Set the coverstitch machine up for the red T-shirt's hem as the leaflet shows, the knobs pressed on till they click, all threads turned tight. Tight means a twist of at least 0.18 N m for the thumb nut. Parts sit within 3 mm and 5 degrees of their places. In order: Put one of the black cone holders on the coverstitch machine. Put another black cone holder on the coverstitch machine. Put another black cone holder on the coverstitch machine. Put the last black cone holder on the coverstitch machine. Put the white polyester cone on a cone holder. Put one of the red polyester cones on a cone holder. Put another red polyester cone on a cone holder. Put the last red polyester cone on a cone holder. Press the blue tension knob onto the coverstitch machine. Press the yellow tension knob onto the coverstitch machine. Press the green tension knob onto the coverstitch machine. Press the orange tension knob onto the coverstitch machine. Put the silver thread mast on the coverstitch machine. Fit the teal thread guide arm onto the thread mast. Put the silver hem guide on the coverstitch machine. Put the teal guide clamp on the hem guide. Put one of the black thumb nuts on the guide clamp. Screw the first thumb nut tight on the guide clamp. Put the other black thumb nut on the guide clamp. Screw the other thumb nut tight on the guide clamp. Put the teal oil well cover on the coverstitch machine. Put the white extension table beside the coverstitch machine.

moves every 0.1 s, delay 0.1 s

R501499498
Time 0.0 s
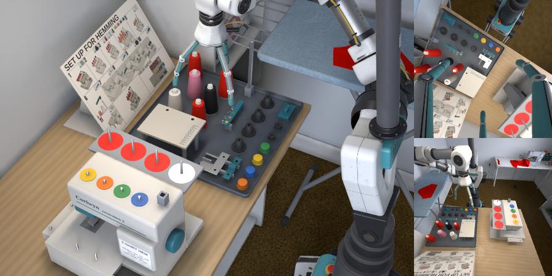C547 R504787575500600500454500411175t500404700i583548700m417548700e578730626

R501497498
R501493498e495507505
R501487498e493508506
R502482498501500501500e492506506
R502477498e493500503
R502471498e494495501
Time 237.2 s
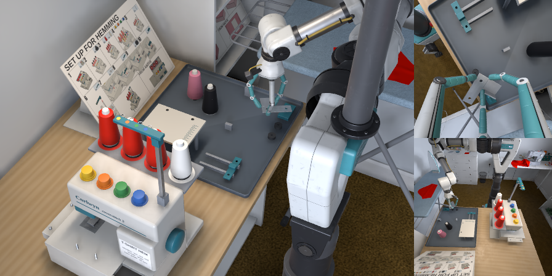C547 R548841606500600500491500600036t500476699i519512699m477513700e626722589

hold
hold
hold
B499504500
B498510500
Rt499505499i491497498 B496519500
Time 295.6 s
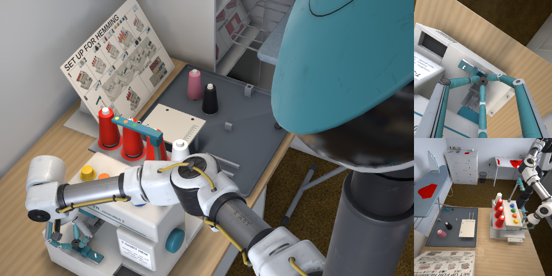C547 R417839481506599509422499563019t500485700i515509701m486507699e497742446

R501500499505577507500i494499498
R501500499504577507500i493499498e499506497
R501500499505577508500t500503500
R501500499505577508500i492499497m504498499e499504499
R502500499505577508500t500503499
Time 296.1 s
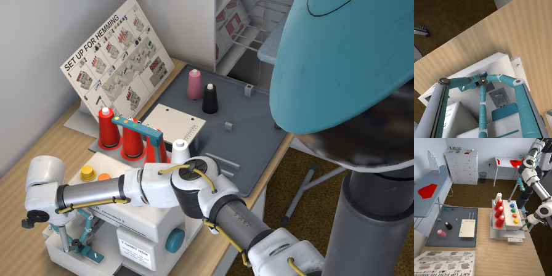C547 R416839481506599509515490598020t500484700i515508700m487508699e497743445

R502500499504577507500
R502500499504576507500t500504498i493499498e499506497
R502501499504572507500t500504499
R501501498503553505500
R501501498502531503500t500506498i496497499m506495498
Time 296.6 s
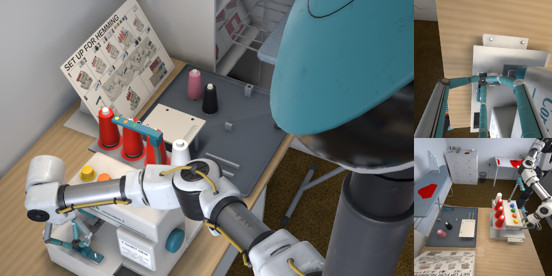C547 R416839481506599509592491538017t500484700i511508698m487509699e498745445

Rt500508497i493495498m509493497
Rm508493497
hold
Rt500505499i492496497
R501498499500501500500t500502500i496498499m503497499
R501493499t500499500i500501500m500500501
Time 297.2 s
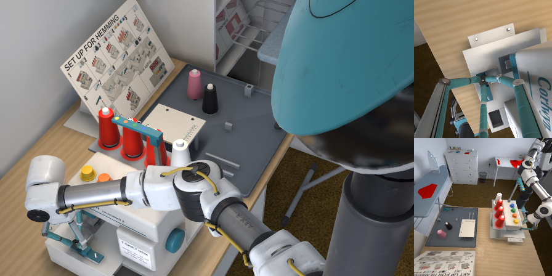C547 R416839481506599509597493522014t500487698i512507699m489508699e498745445

R501491499500489499500t500499500i501500500m499501500
R501492498498467497500t500499500e499494501
R501494498497445495500i501500500m499500500e498493501
R501496498496432493500t500499500i501501500m498500500e496494499
R501498499496427493500t500499501m498499501e496496499
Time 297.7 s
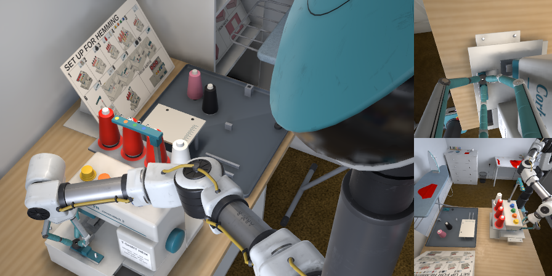C547 R417837481506599509583490555016t500485699i513507699m488509699e498743446

R501498498496426493500t500499501i501501501
R501498498496425493500
R501498498496425493500t500499500i501500500e497495500
R501498499496425493500
R500498499496425493500
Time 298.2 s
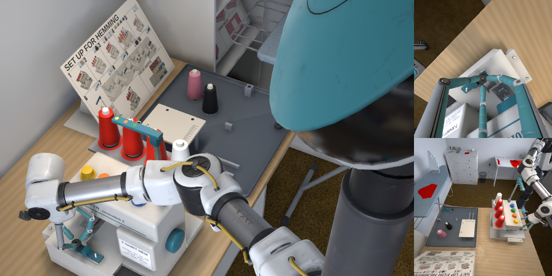C547 R417837481506599510485491599019t500484699i514508699m486508700e498741447

R500498498496425493500
R501499498496425492500e495496498
R501499498496425492500
R501498498496425492500
R500498498496425493500
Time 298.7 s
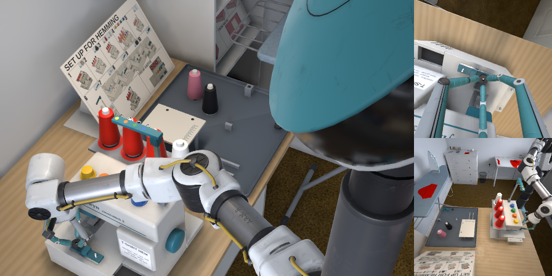C547 R417837481506599510407502538020t500483699i514508699m486508700e498739447

R501498498495425493500
R501498499496425493500e496498499
R501498499496425493500
R500498498496425493500
R501499498496425492500e495498497
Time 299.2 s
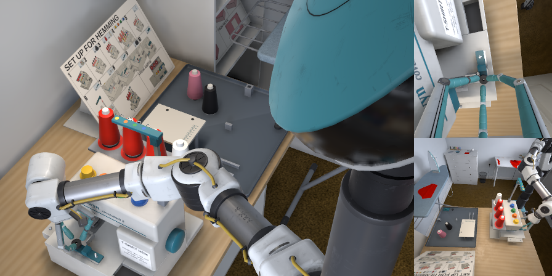C547 R417837481505599509421510440020t500483699i514508699m486508700e498738447

R501499498496425492500
R501498499496425493500
R501498499496426493500
R501498499496426493500e497498499
R501498498496425493500t500502499i498499499m503498499
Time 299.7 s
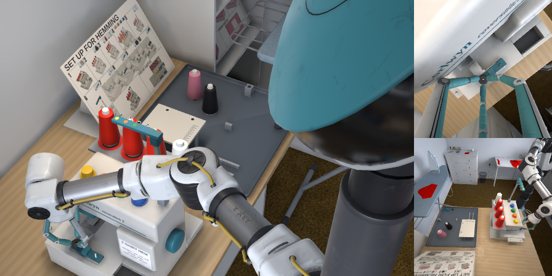C547 R417837481506599509501509400020t500483699i514508699m486508700e497738447

R500498498496425493500t500508497i490494496m511494496
R500498498496425493500t500502500i497499500m503498499e496499498
R501499499496425493500t500507498i491495497m509495496
R501501498497437494500t500497502i505503503m494503503
R501507498498459496500i505503502m494504502
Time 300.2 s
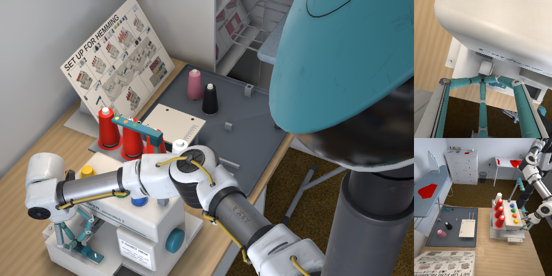C547 R417837481506599509586500450002t500491697i506504697m495503696e497736447

R501509498500493499500t500495502
R501507499502528503500e495506496
R501504499503554505500m498500501e496504496
R501504499504568507500e497504498
R501504499504574507500e498505497
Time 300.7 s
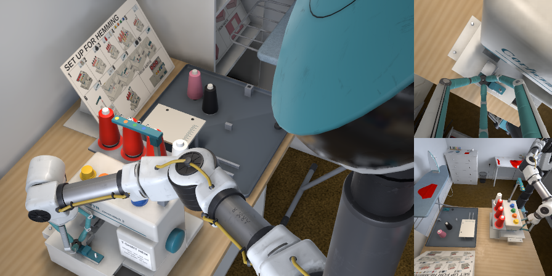C547 R416839481505599510581501441015t500486699i512507699m490508698e496737446

R502503499504576507500t500498500m496499502e498506498
R502503499504577507500m495498503
R502503499504577507500m494498503
R502503499505577507500t500501500e498506499
R502504500505576507500m493499503
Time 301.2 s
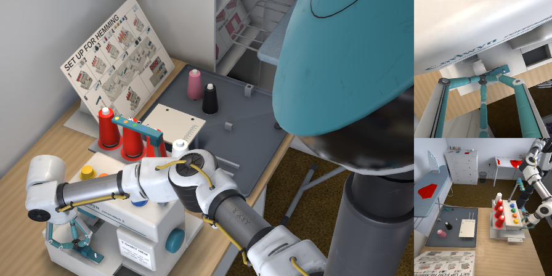C547 R416839481505599509481510402015t500485699i512506699m490507699e497739446

R502504500505576507500
R502504500504576507500i501502501m494500502e498504498
R501503499504577507500i500503502
R501503499504577507500i500505503m502500499
R500503498505577507500i499507503m504500498
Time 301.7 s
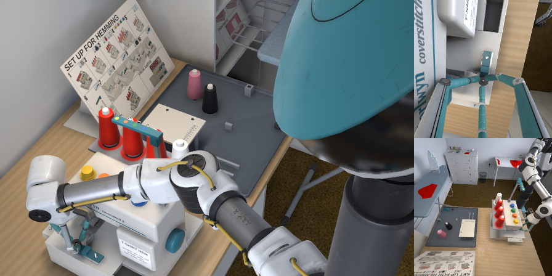C547 R417839481506599509406508467018t500485699i513503698m483507701e496740446

R500503499505577507500i499508503
R501503500505577507500i500509503m503500499e499507497
R501503500505577508500i500510503
R502503500505576507500i501510503e500505498
R502503500505576507500i501508502
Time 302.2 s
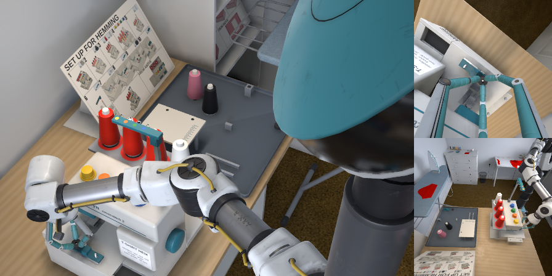C547 R416839481506599509418499557017t500485699i513510701m488507699e497742446

R502502499504576507500e499504498
R501501498505577508500i500496499m499500501
R500500498505577508500i499494498m498499501
R500500498505577508500e499505499
R501500498504577508500t500503500i499495499m498498501
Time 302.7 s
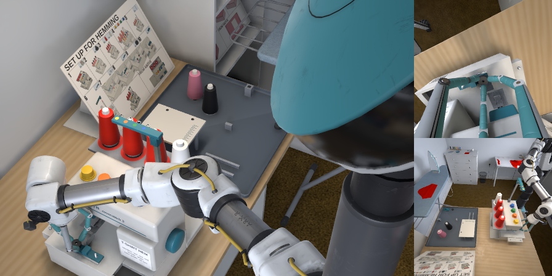C547 R417840481506599510507490599020t500483700i514511701m488509699e497743446

R501500498504576507500i499496499
R501501498504576507500t500504499i498496498
R501501498505576507500i498496498m498497500e498506497
R501501499504565506500t500504499i498497499
R501501499503543504500t500505498m497496500
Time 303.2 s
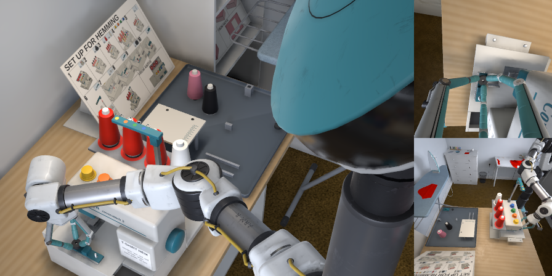C547 R417840481506599509589490544018t500484700i513507699m488509699e498745445

Ri498498500m497496501
hold
R501501498t500505499
Rt500506498i495497498m504495498
Rt500508498i491496497m508494497
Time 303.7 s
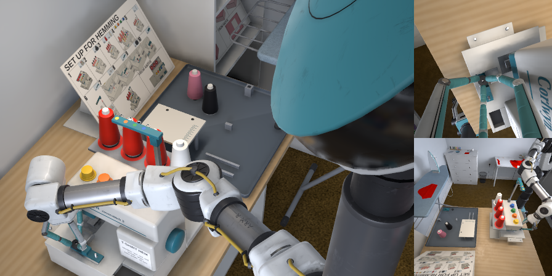C547 R417839481506599510598492519017t500484700i512507699m487508699e497745445

R501500498t500506498i494497498m506496498
R501496498t500501500i499499500m501499500
R501492499500497500500t500499500i501501500m498500500
R501491499499478498500t500498500i501501500m498500500
R501492499497455496500t500499500m498501501
R501495498496437494500i502501500e498493500
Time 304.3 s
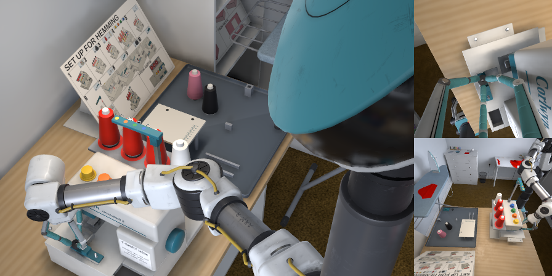C547 R417838481506599510595491530018t500483699i513507699m487508699e498744446

R501497498496429493500
R501498498496426493500m500499500
R501498498496425493500
R501498499496425493500e497497499
R501498499496425493500i500500501
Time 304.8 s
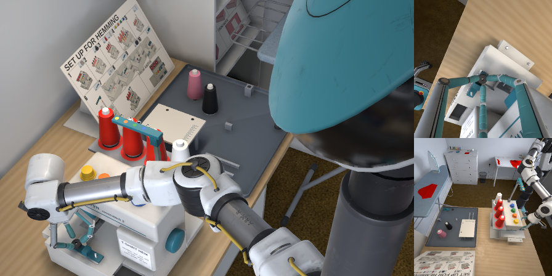C547 R417837481506599510528489595020t500483700i514508699m486508700e498742446

R501498498496425493500
R501498498496425493500e496496500
R500498498495424492500
R500498499496424492500
R500499498496425492500
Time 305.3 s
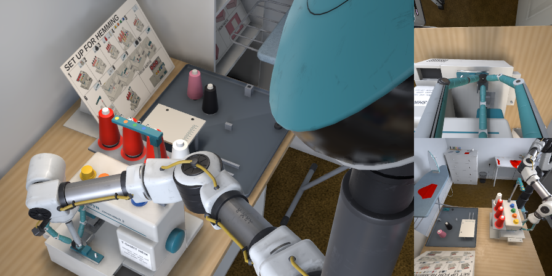C547 R417837481506599510431497573020t500483700i514508700m486508700e498740447

R501499498496425493500e497497499
R501498499496425493500
R501498499496425493500
R501498498496425493500
R501499498496425492500e496498498
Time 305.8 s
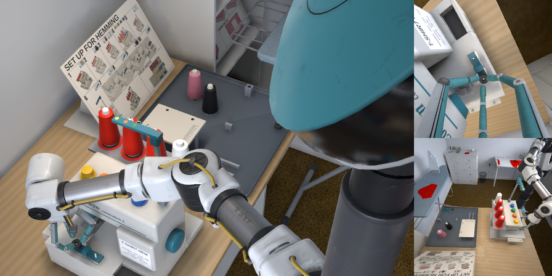C547 R417837481505599510403507478020t500483700i514508700m486508700e498739447

R501499498496425492500
R500498498496424492500
R501498498496424492500e496498498
R501498499496425493500
R501498499496425493500
